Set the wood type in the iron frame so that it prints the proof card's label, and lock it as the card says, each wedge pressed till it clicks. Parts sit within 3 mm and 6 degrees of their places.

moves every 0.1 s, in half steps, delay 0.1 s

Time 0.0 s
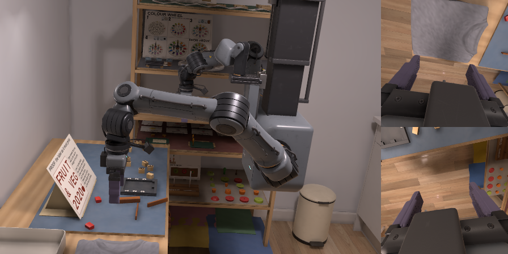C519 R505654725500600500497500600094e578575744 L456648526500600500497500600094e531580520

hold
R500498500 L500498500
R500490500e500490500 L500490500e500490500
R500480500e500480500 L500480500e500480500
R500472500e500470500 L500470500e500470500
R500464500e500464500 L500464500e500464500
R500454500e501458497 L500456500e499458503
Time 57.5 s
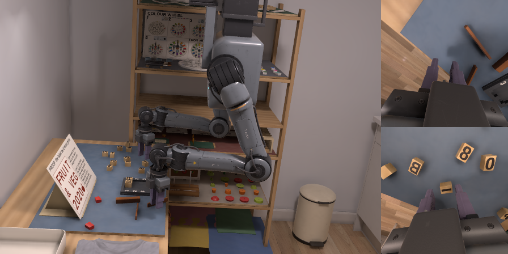C519 R460710734500600500433500574042e548659722 L482708615500600500440500580026e572652599

hold
hold
R500500500
hold
R500508500
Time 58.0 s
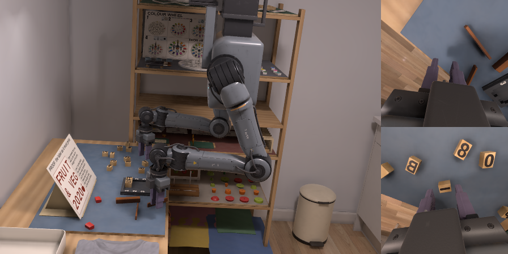C519 R460711734500600500433500574042e548659722 L482708615500600500440500580026e572652599

R500524500
R500534500
R500534500
R500526500
R500516500
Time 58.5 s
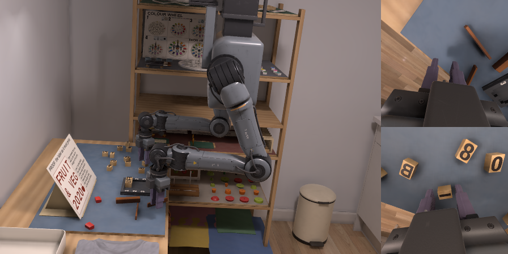C519 R460717734501600500433500574042e548659725 L482708615500600500440500580026e572652599

R500510500
hold
hold
R500498500501502502477
hold
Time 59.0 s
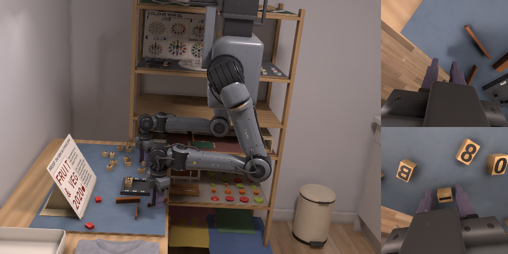C519 R460719734500600500433500575042e548659726 L482708615500600500440500580026e572652599

R500500500500500500500
hold
hold
hold
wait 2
R500484500500500500490
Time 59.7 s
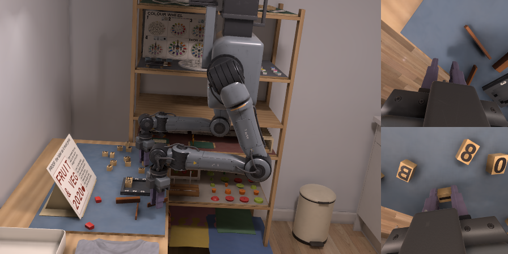C519 R460719734500600500434500575027e549659726 L482708615500600500440500580026e572652599

R499470498
R498468490500496500500
R496470476500490500500
R490470449502482499500
R486472425502472499500
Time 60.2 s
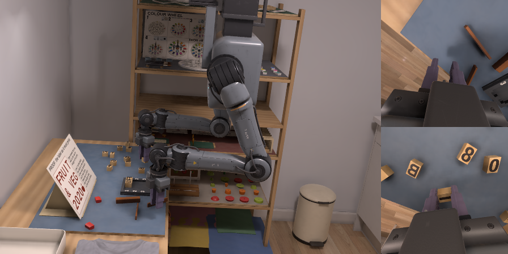C519 R459713731500600500431500572027e548659723 L482708615500600500440500580026e572652599

R482478401499462498500
R480486382497456499500
R478492374498454501500
R479498376500452500500
R477502376499452498500
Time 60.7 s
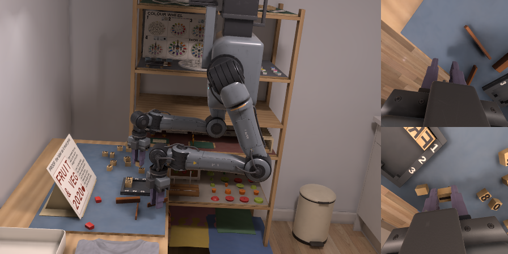C519 R454707703500600501410500543027e541660722 L482708615500600500440500580026e572652599

R477504376497454499500
R481504390498460501500
R486506410498466501500
R487506438498476501500
R491506460498486501500
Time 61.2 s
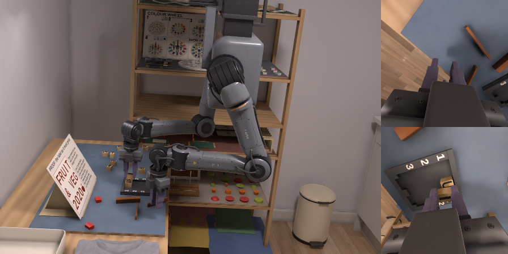C519 R449708675500600501400500506027e525658716 L482708615500600500440500580026e572652599

R498504481500494500500
R500502496500498500500
hold
hold
R501514502
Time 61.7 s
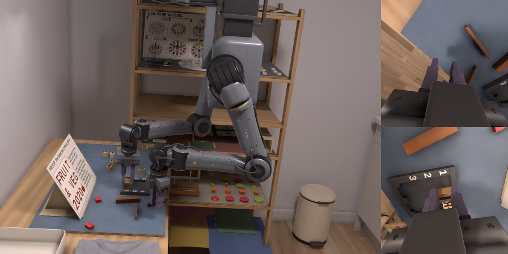C519 R448709667500600500400500497027e522657714 L482708615500600500440500580026e572652599

R501530502
R499532503
R500528500
R501520502
R500512504
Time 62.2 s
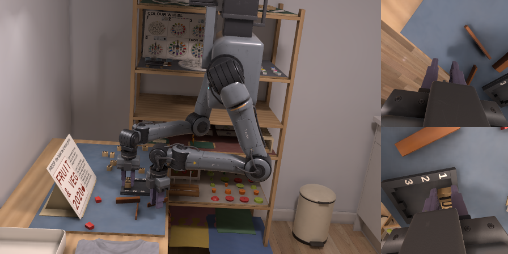C519 R448716667500600500400500497027e521657717 L482708615500600500440500580026e572652599

R499506503
R499502503497500499510
R499500503499500498506
R501502502500500500500
hold
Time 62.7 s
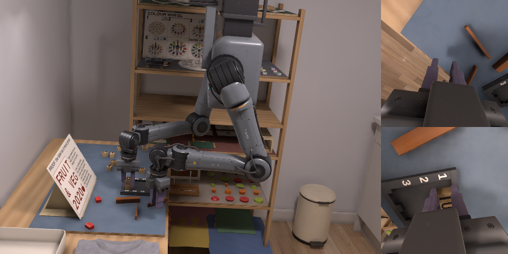C519 R448718668500600499400500497027e521657717 L482708615500600500440500580026e572652599

hold
hold
hold
hold
R500486500
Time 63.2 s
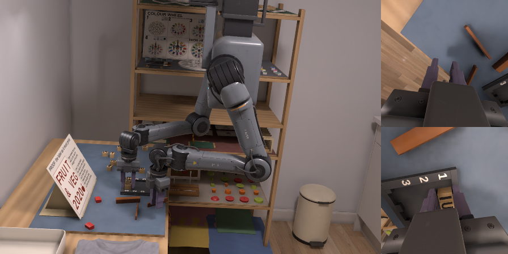C519 R448718668500600500400500497033e521657718 L482708615500600500440500580026e572652599

R499472503
R496474511500506500500
R493480523502512499509
R483482545502524499500
R473482567500536500500
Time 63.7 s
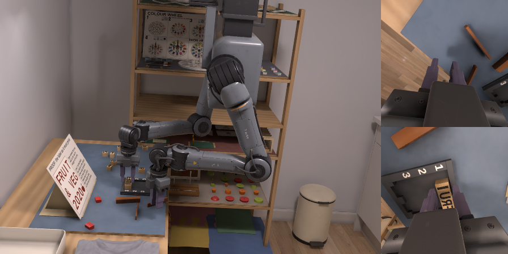C519 R447713671500600500400500501033e523657716 L482708615500600500440500580026e572652599

R467486592500548500500
R461490608500558500500
R457494614500562500500
R455498615502562499500
R457498614503560501500
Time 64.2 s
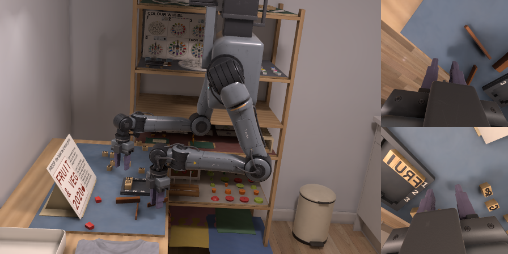C519 R437709696500600499412501547042e523658720 L482708615500600500440500580026e572652599

R457500614501560502500
R457502614500562500500
R455500615502562499500
R455502615503560501500
R458504611501558502500
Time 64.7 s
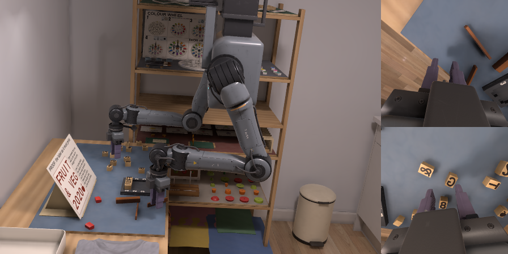C519 R424709732501600500459501591042e515656728 L482708615500600500440500580026e572652599

R464504600500554500500
R469504582502544499500
R478506558503530501500
R487506534501518502500
R496504515500510500500
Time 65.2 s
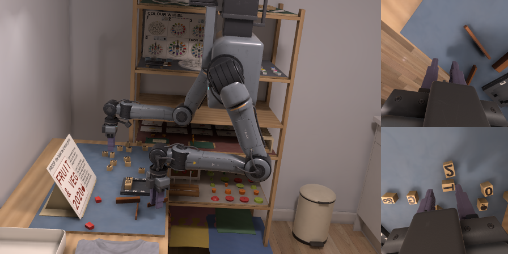C519 R415711754500600500499500600042e505652736 L482708615500600500440500580026e572652599

hold
hold
hold
hold
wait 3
R502516499
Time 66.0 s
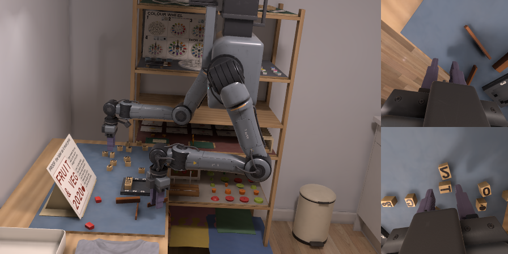C519 R415711755500600500502500600042e504651737 L482708615500600500440500580026e572652599

R500530500
R500534500
R500530500
R500522500
R500512500
